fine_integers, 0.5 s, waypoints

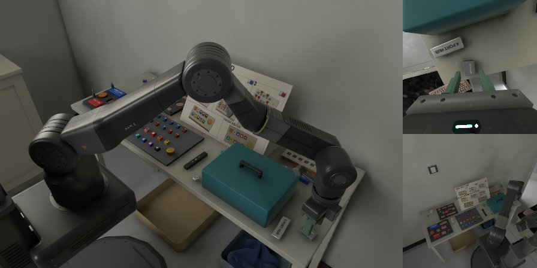R 446 -564 48, 0 1 -100, 99 -15 0, 43. Base. Camera -116 -669 759, 57 54 -62, 68 -73 -1
44574,-56378,4793,-23778,-20472,-59,4336,0,0,0

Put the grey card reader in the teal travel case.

44675,-55833,1729,-23801,-20494,-63,4336,4,3,3
